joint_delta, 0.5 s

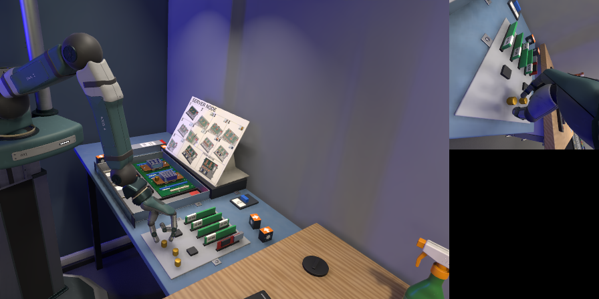R joints -15 52 116 -34 -35, 580 132 894, 30 -28 -91, 74 67 4, 15, tips 15 26 124, 15 68 125, 7 43 75. Torso joints 766. Base. Camera 1090 -450 1548, -45 80 -40, 85 52 9

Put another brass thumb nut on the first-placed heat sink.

R495503500497500500t500500500i501500499m500500500 B500500500
